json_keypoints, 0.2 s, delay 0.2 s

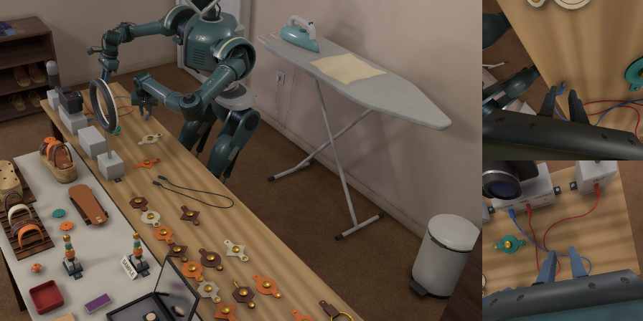R 450 -229 131, 30 -2 -95, -3 -100 1, 25. L 350 -23 50, -17 -30 -94, 86 -51 1, 24. Base. Camera 1174 1758 1211, -49 -64 -59, -81 58 5
{"right": {"points": [413.8, -226.7, 245.5, 450.2, -206.3, 130.8, 448.8, -251.0, 131.1]}, "left": {"points": [369.9, 13.4, 162.5, 368.9, -33.9, 50.1, 331.2, -11.8, 49.6]}, "base": [0.0, 0.0, 0.000]}

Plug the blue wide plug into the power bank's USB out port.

{"right": {"points": [413.5, -226.4, 245.6, 450.1, -206.2, 130.9, 448.7, -250.8, 131.3]}, "left": {"points": [368.4, 1.2, 131.3, 365.0, -46.0, 18.8, 328.4, -22.1, 18.4]}, "base": [-0.1, 0.0, 0.000]}
